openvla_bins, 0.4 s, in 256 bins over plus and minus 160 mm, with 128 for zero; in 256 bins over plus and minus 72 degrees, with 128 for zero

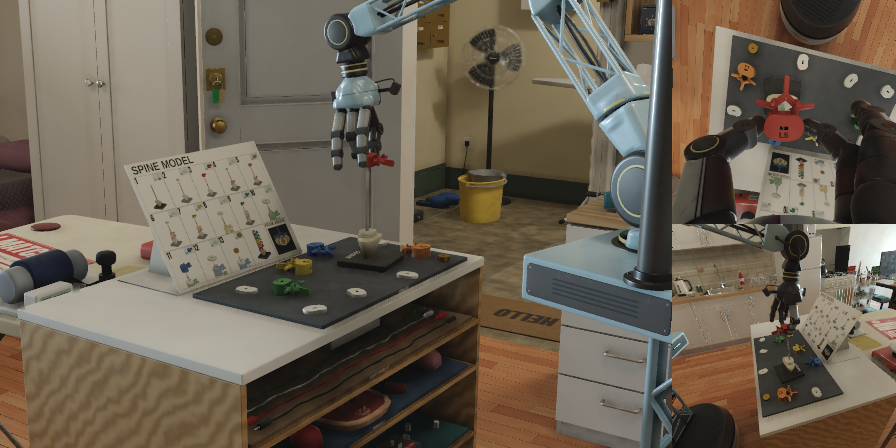R 71 -157 2210, 16 98 14, -44 20 -88, 45, tips 0 -36 175, 30 94 176, 0 33 178, -30 94 176. Base. Camera 638, 0 -97 -24

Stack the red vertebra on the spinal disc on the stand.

128 152 134 132 125 137 51 128 121 130 128 128 128 128 138 132 128 128 128 128 128 128
